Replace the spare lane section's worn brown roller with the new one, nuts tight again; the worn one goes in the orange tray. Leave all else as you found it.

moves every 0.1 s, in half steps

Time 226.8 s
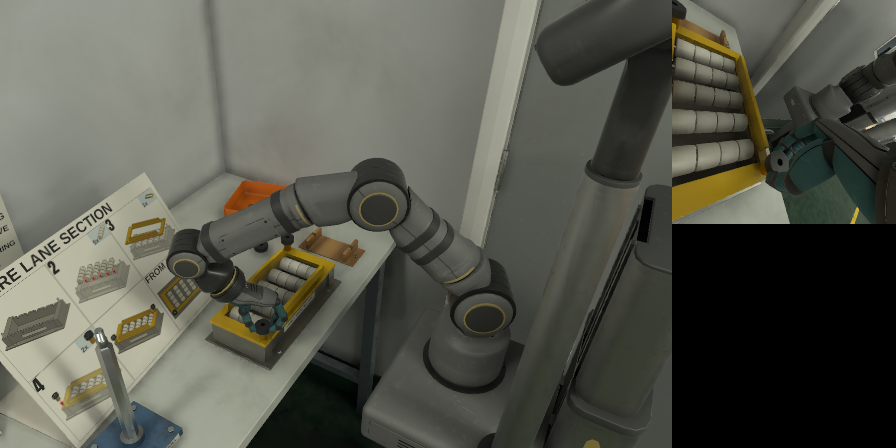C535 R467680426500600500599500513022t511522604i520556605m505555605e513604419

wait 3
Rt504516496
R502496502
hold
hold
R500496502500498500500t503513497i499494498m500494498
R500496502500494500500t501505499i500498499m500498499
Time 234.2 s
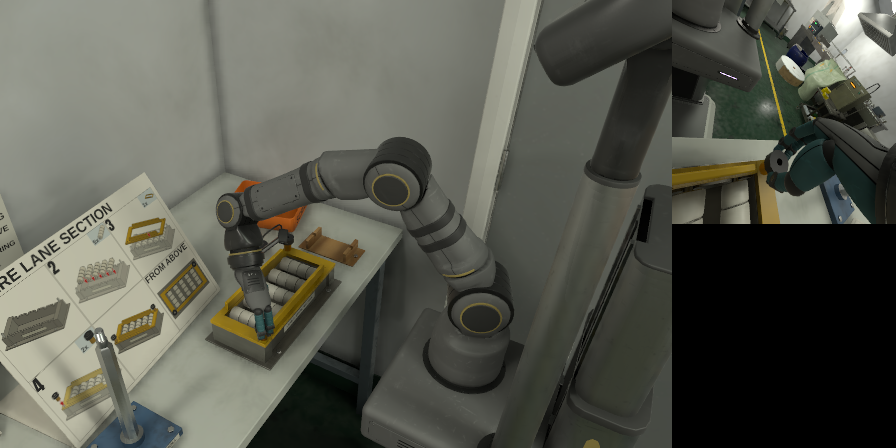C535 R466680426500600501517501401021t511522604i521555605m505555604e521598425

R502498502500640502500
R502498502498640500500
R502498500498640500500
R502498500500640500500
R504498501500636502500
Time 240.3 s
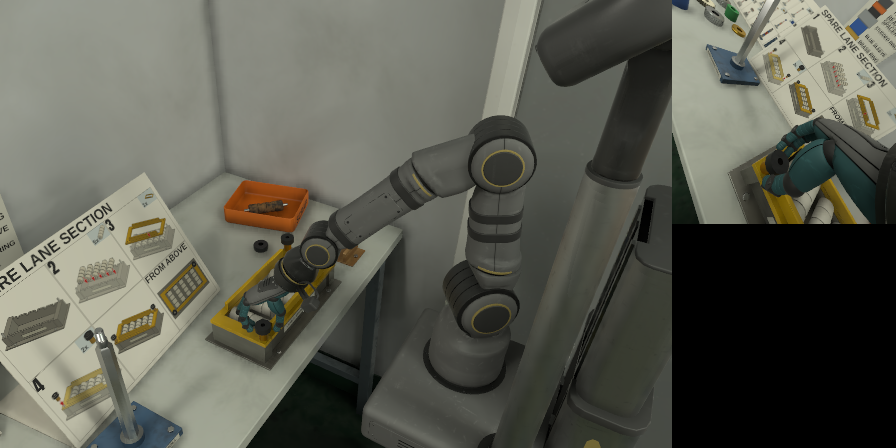C535 R467680427501600500400501508035t513516605i520564605m505563605e554585418

R500500502500458500500
R500498500500458502500
R500498500500442500500
R498498500500418500500
R498498500500392500500
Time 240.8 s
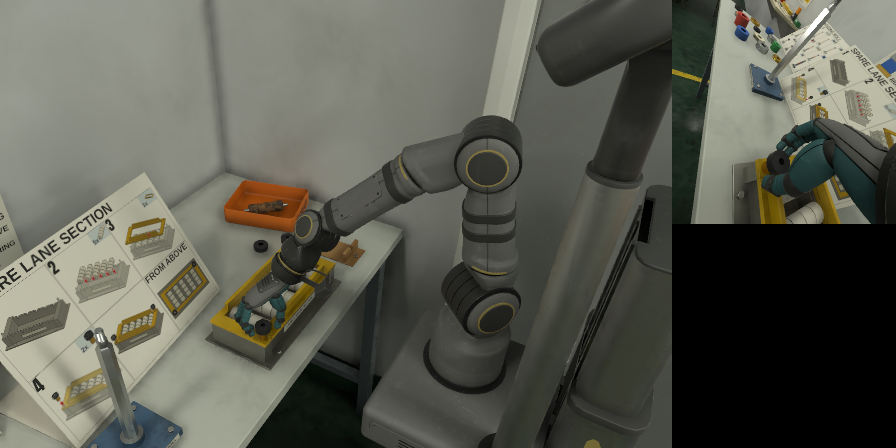C535 R467680426502600501406502467035t513516605i520564605m505563605e551586419

R496498501498376502500e403520486
R498498502498366502500
R500500502498362500500
R502500502498360500500
R502502502498360498500
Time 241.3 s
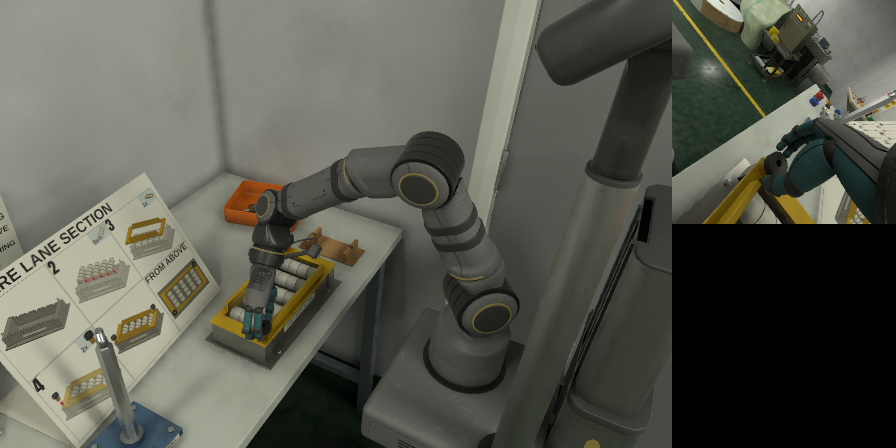C535 R466680426500600501474501404035t513516605i520564605m505563605e530592417

R502502502498362498500e409558501
R502502502498362498500
R502500502498362498500
R502500502500362498500
R502500502500370500500e466530495
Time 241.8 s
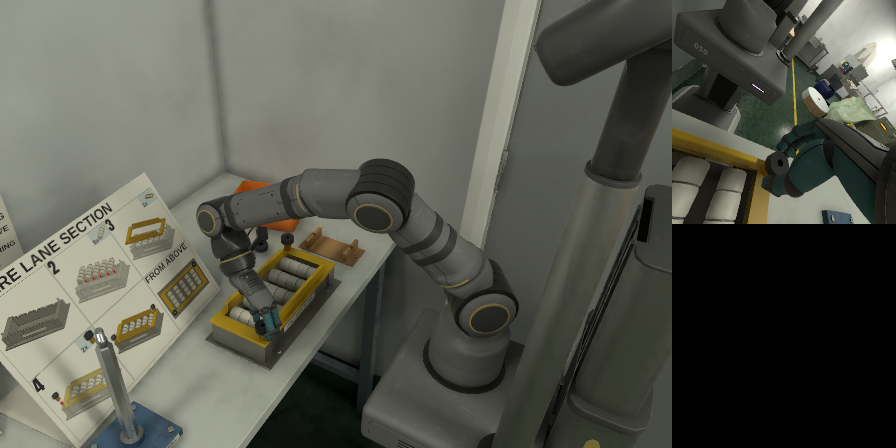C535 R467680427500600500567500426035t513516605i520564605m505563605e514603417

R500500500500388500500e481518505
R500498500500414500500e494506515
R498498502500450500500
hold
R500498502500494500500
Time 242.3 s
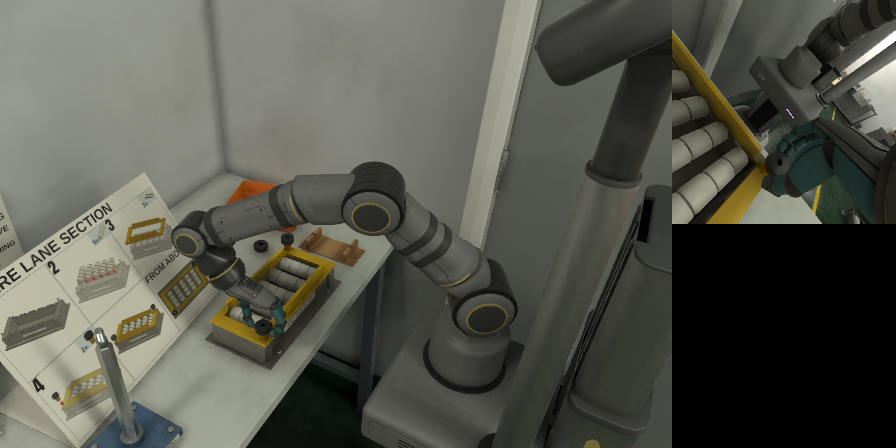C535 R466680426500600500594500465035t513516605i520564605m505563605e512605418

hold
hold
R502500500500504500500t500502500i500499501m500499501
R502500500500506500500t500506500i500496501m500496501e503498510
R502500500500516500500i500496500m500495500e503498519
R500500502500528500500t500505500i500494500m500494500
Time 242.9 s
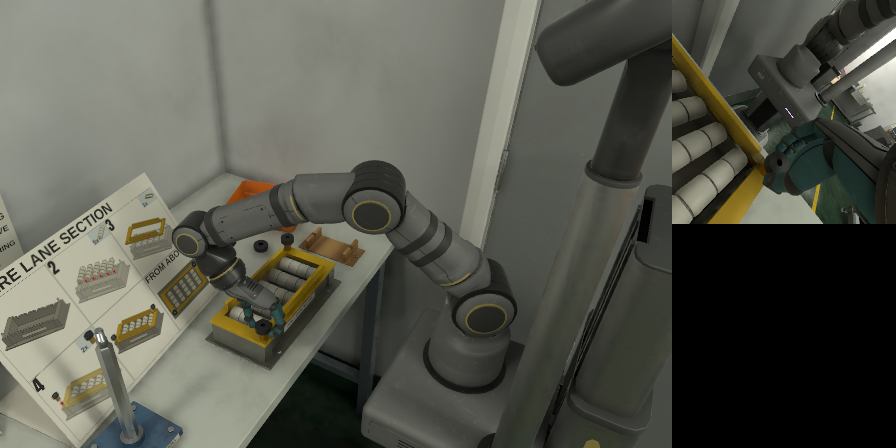C535 R467680426500600500593500462029t513519605i520561606m505560606e512605420

R500500502500548500500t500500499i500493500m500494500
R502498500500568500500m500494500
R502498502500592500500t501502499i500499499m500499499
R502498502500610502500t501513497i499496498m500496497
R499500504500622502500t503523494i499492497m500492496
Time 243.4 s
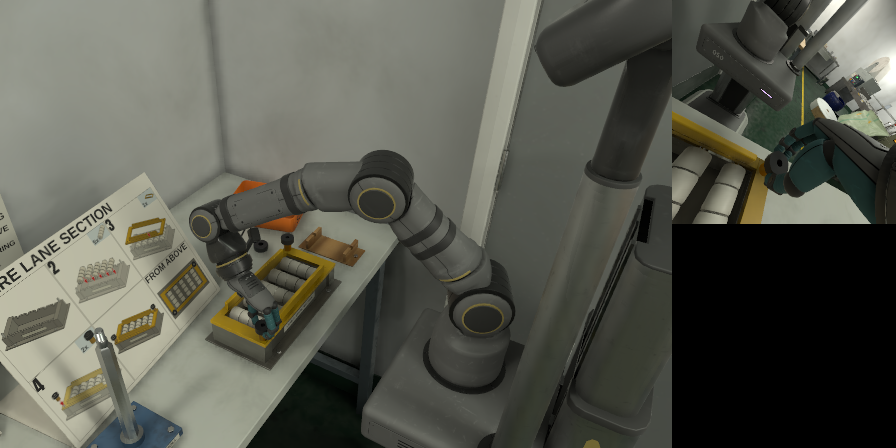C535 R467680426500600501563500422024t512520604i520556605m505556605e516602424

R500498502500626502500t504529490i498488496m499488495
R502498500498628500500
R502498500498628500500i498487496m499488495
R502498500498628500500
R502498500500628500500t505526490
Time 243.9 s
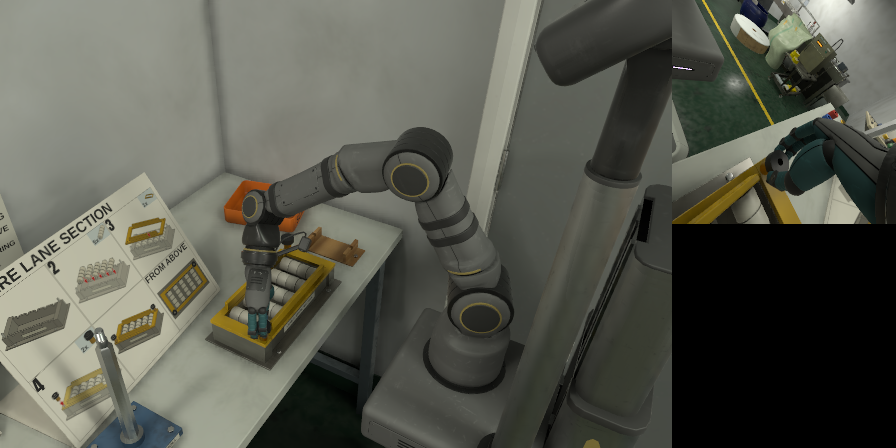C535 R466681427500600500477500403021t511522604i520556605m505555605e529593424

R502498500500628500500
R502498500500628502500
R502498500500628502500
R502498500500622500500
R502498500500600500500
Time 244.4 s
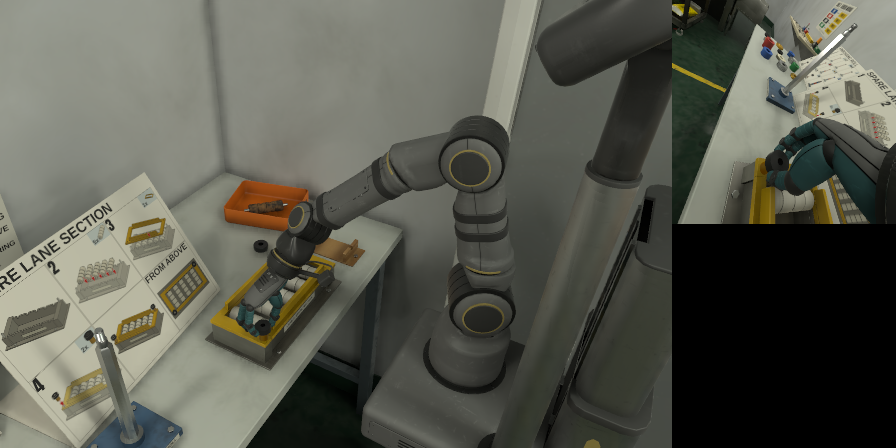C535 R467681427501600500409501459021t511523604i520556605m505555605e548586420

R500498500500572500500
R500498500502552502500
R500498500502542500500
R500498500502540500500
R500498500500540500500
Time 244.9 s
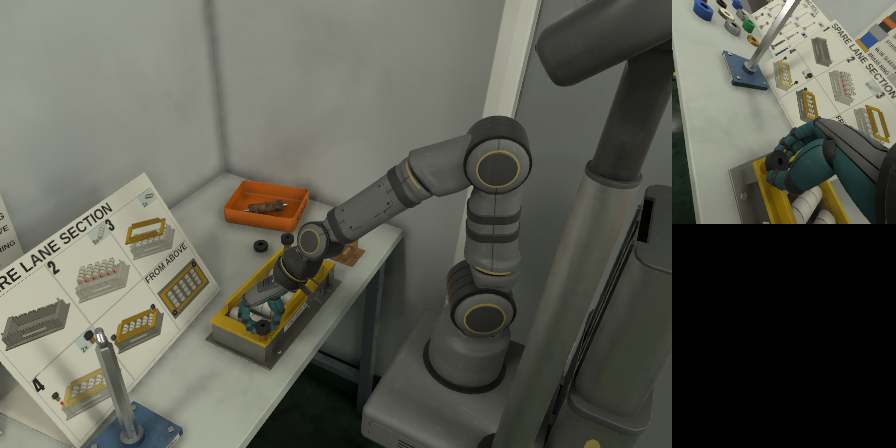C535 R467681427501600500400501501021t511523604i520556605m505556605e553585418

R500498498500540500500
R500498498500540500500t506525491
R500498500500540500500
R500498500502540500500
R500498500502542500500
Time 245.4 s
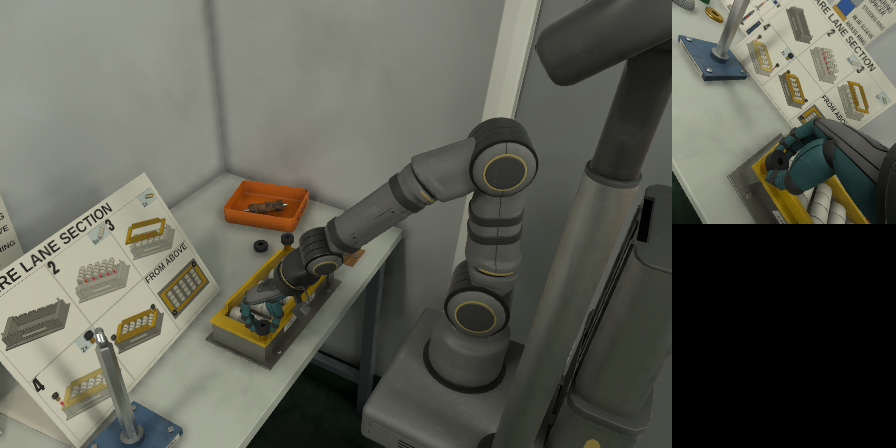C535 R467681427501600499405501530021t512523604i520557605m505556605e554585416

R500498500502542502500
R500498500500560500500
R498498500500584500500
R498498500502600500500
R498498500502598500500
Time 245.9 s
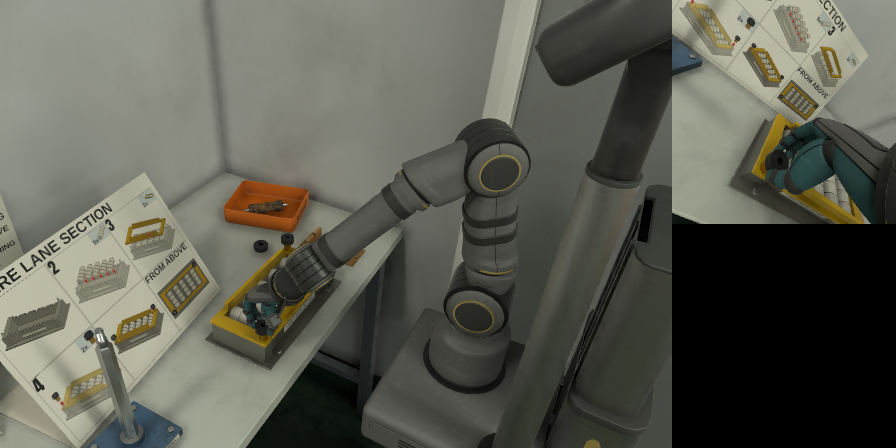C535 R467681427501600499429501570021t513523604i520557605m505555605e549586416

R498498500502572500500
R498498500502542500500
hold
hold
hold
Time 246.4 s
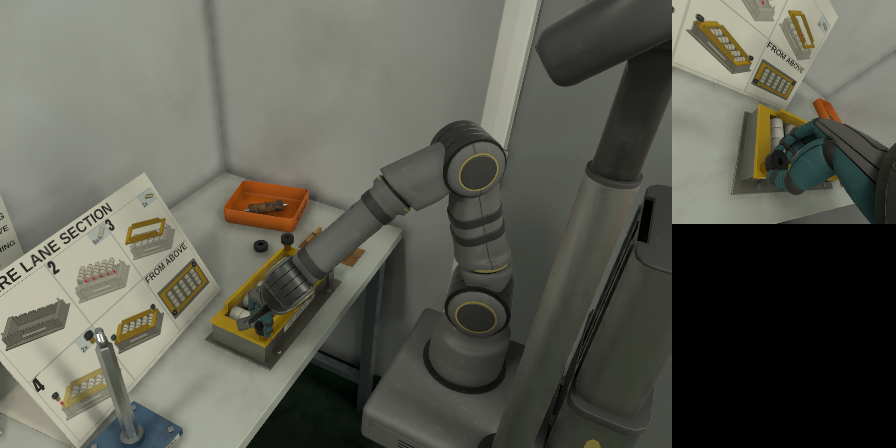C535 R467681426500600500455500589021t512523604i520557605m505556605e543587418

R500498502500506500500
R500498502500542500500
R498498502500584500500e435520503
R498498502500616500500
R500498502500622498500
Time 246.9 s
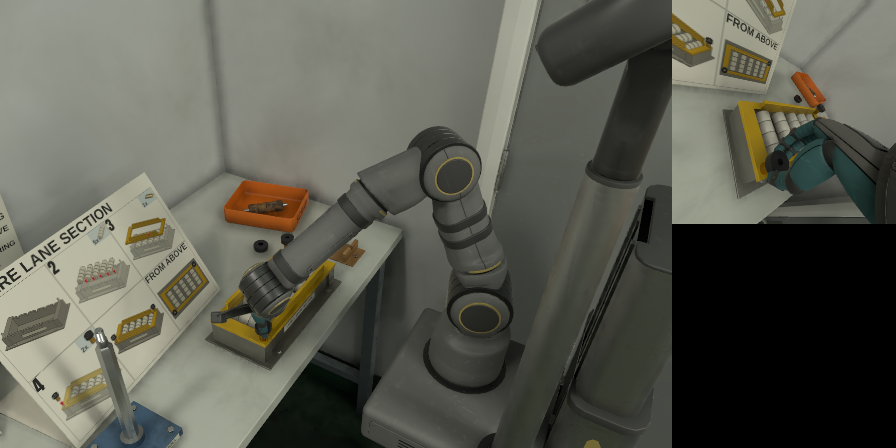C535 R467681426499600500499500600021t510523604i520556605m505556605e535590418

R500498502500592498500
hold
Rt511525491i498487496
R504498501
hold
Rt513525491
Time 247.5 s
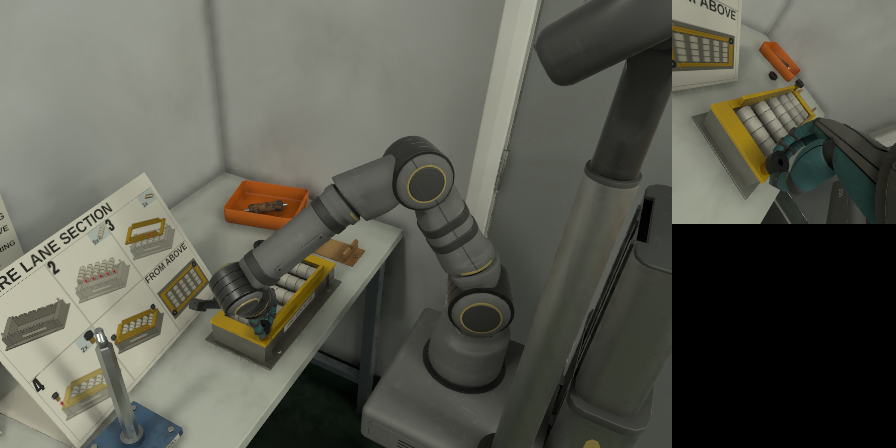C535 R466681426500600500529500596020t507523604i521555605m505556605e526594419

R502498502500516500500
R502498502500542500500t514526490i497487495
R502498502500552500500
R502498502500540500500
hold
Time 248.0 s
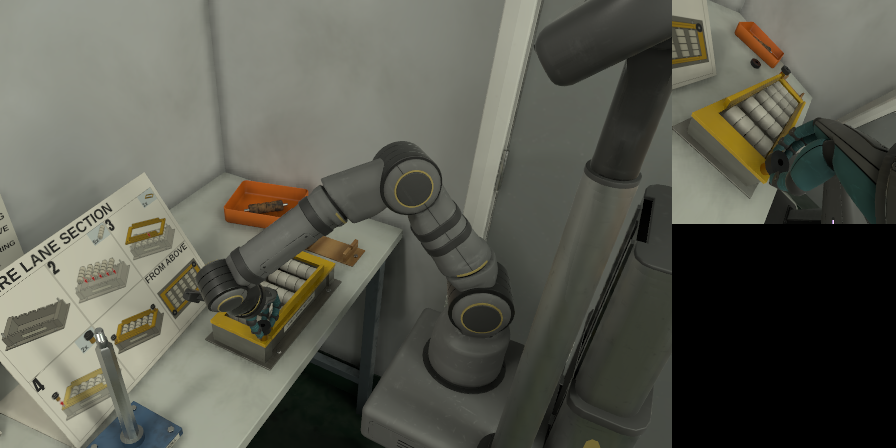C535 R466681426500600500550500587020t507523604i521555605m505556605e523596419

Rt516526490
R502498500500504500500
hold
Rt517527489i497487495m499487495
R502498500500508500500
R502498502500530500500
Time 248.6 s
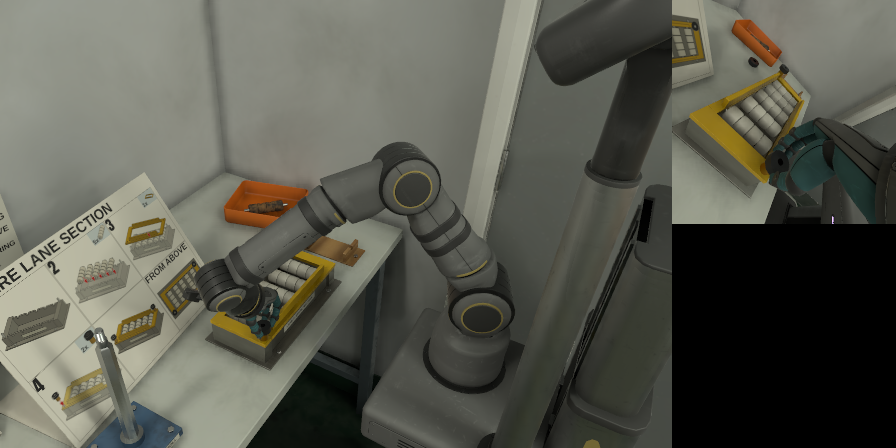C535 R466681426500600500552500585020t508523604i521555605m505556605e522597419

R502498502500552500500t518527489i496486495
R502498502500548500500
R502498502500532500500
hold
Rt510526489m500486494
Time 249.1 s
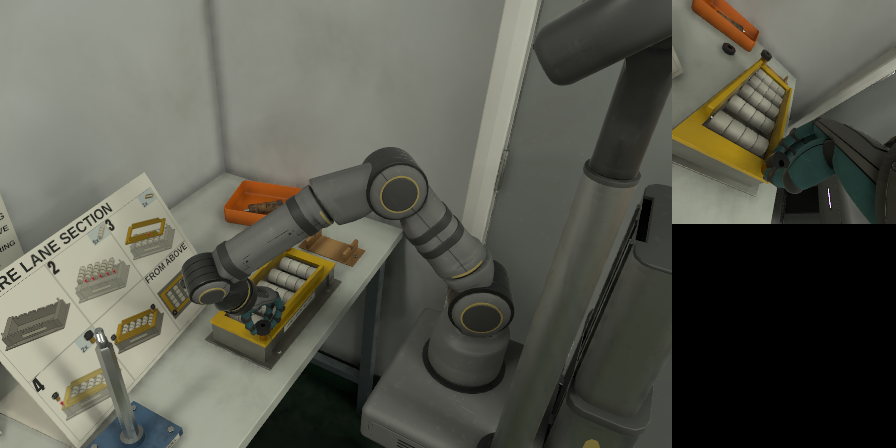C535 R466681427500600500570500571020t515523604i520554605m505557605e519599420

hold
hold
R504498499500528500500
R504498499500552500500t508526489i498488496
R504498499500552500500
hold
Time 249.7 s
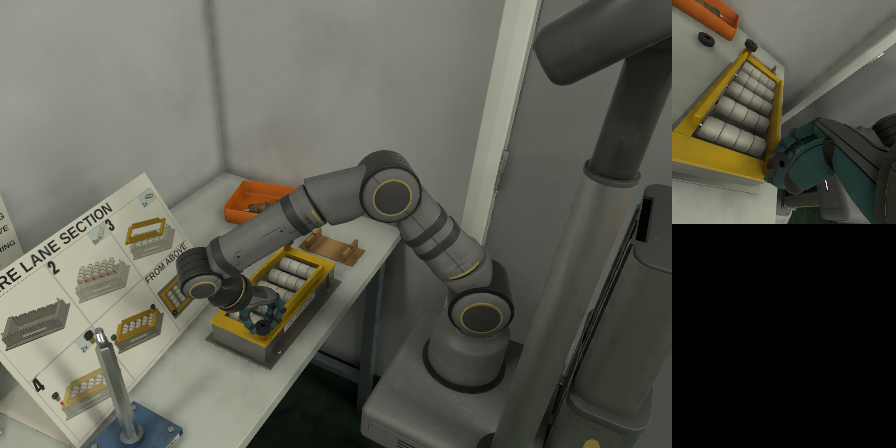C535 R466681427500600501584500554021t513523604i520553605m506558605e516601421

hold
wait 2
Rt506514496i498495498m499492497
R507496495t500501500i500501500m500499500
Rt500499500m500501500
Rt501499500i500502500m500502500
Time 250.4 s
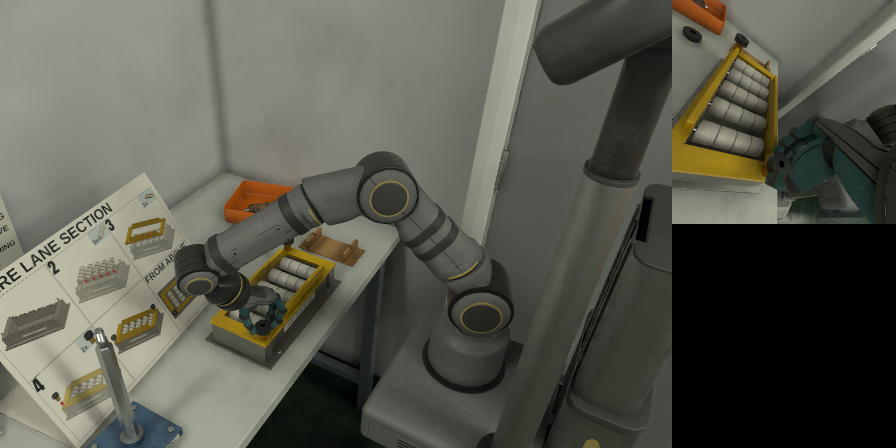C535 R466680427500600501585500552024t511520605i521554605m506559606e516601421

R503498496498502500500t501499500i499502500m500502500
Rt501498500i499501500m500503500
Rt501492500i499508500m500508500
Rt501488500i499515500m500512500
Rt500490500i499515500m500509500
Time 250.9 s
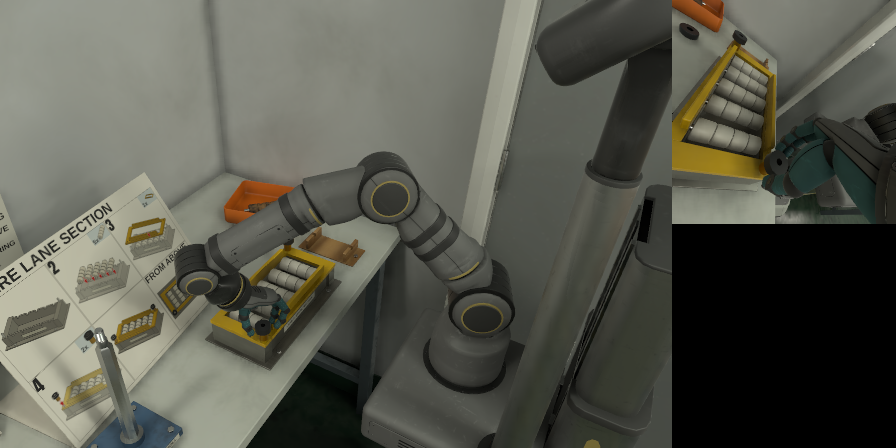C535 R467680426500600500586500551039t513514605i520563605m506567606e516601421

Ri500508500m499504500
Ri500501500
hold
R502498502
R502496502
R502480502
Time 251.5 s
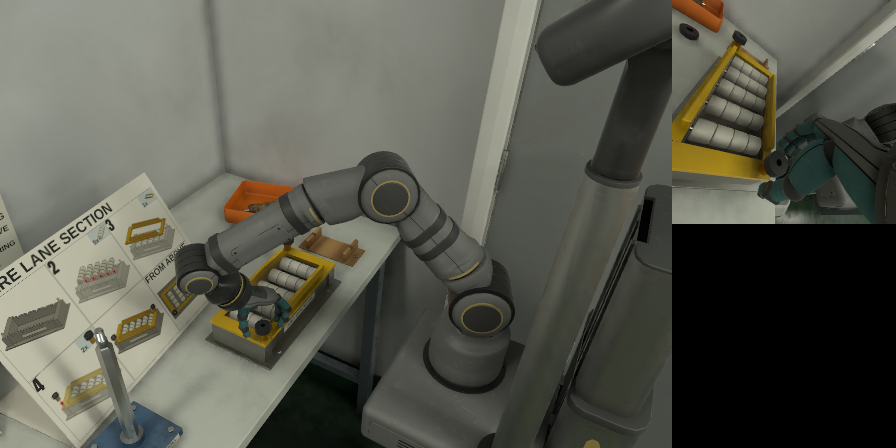C535 R467680426500600500586500551051t512508605i520571605m505571606e516601421

R500454502
R498422502501500510500
R494396501504500529500
R490384503505500547500
R483384504508500560500
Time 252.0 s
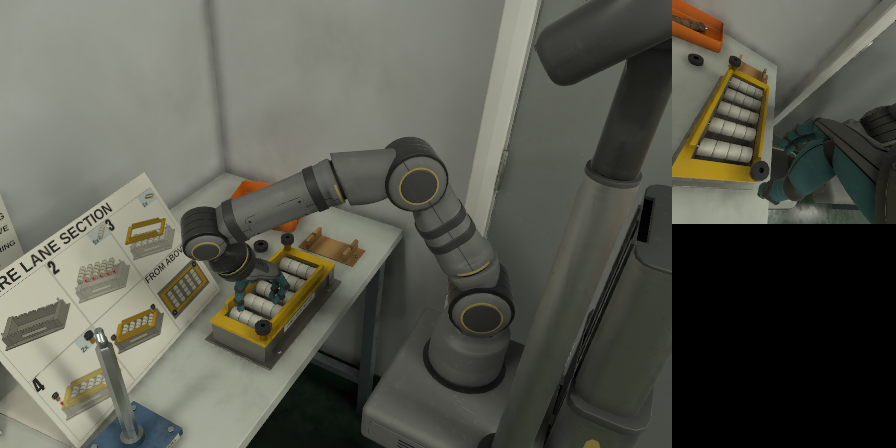C535 R465662427483599502585514551051t512508605i520571605m505571606e525595419

R481398503506500557500
R479416503506500545500
R485442504504500529500
R490468503
hold
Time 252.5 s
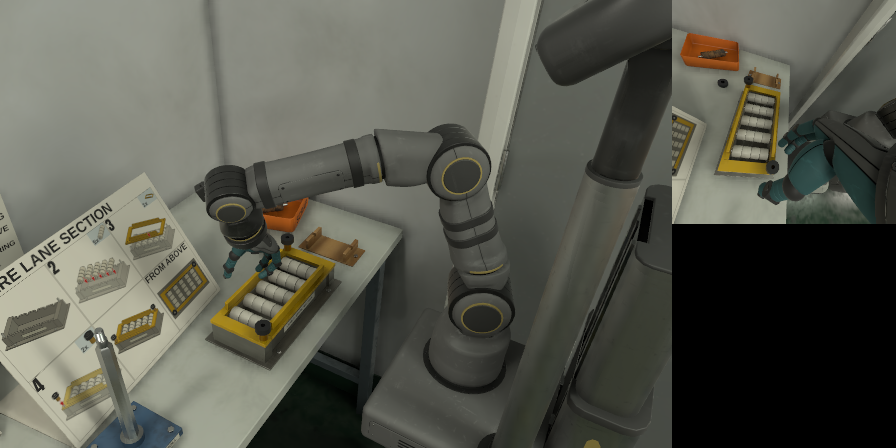C535 R461648427458591505578534552051t512508605i520571605m505571606e538588417

hold
hold
hold
hold
hold
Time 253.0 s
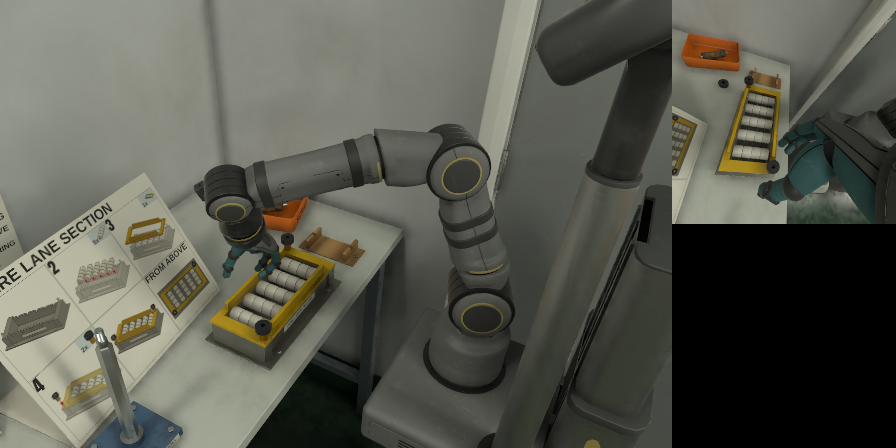C535 R461648427458591505578533552051t512508605i520571605m505571606e538588417

hold
hold
hold
hold
hold
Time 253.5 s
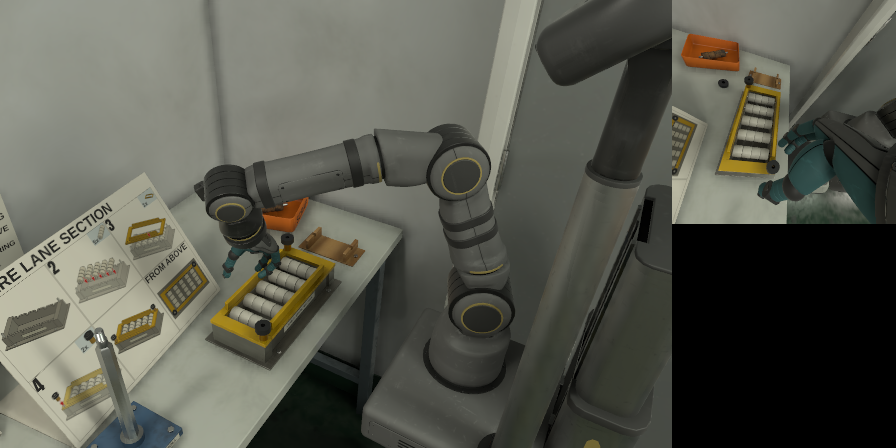C535 R461648427458591505579533552051t512508605i520571605m505571606e538588417

done
